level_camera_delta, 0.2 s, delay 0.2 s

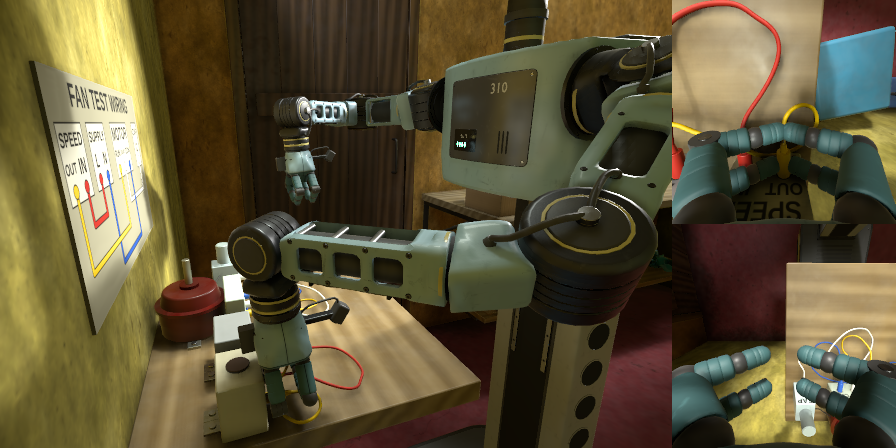R -85 201 887, 6 100 1, 33 -1 -94, 22, tips 19 -19 109, 19 19 109, -19 20 109, -19 -19 109. L -69 357 406, 6 100 2, 31 0 -95, 0, tips 19 5 108, 19 -5 108, -19 -11 107, -19 11 107. Base. Camera 376, -1 27 96, 100 2 0

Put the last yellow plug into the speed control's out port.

R498501499500500500501t500500500i500500500m500500500r500500500 L501501500500500500500t500490491i500516485m500517485r500483486 B500500500
